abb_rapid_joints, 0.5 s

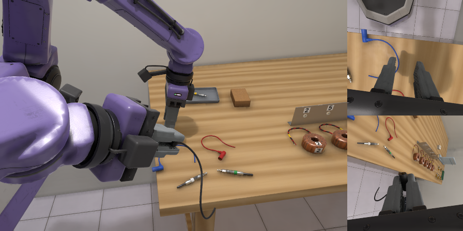R joints 153 38 59 134 75 33 -35, 413 31 245, 55 61 -57, 38 43 82, 11. L joints 159 -14 -19 121 42 -70 -4, 377 303 84, -22 -7 -97, -13 99 -5, 34. Torso joints 628. Camera 450 -255 494, -9 81 -57, 100 8 -4
T_ROB_R: MoveAbsJ [152.6,37.5,59.4,134.4,75.0,33.5,-34.7], vmax, fine, tool0;
T_ROB_R: g_MoveTo 11.2;
T_ROB_L: MoveAbsJ [159.0,-13.8,-19.4,120.5,42.4,-70.0,-4.4], vmax, fine, tool0;
T_ROB_L: g_MoveTo 33.8;
Set_torso [628.0];

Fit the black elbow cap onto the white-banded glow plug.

T_ROB_R: MoveAbsJ [152.6,37.4,59.4,134.4,74.9,33.5,-34.6], vmax, fine, tool0;
T_ROB_R: g_MoveTo 0.1;
T_ROB_L: MoveAbsJ [161.1,-11.2,0.0,125.3,39.6,-65.8,23.7], vmax, fine, tool0;
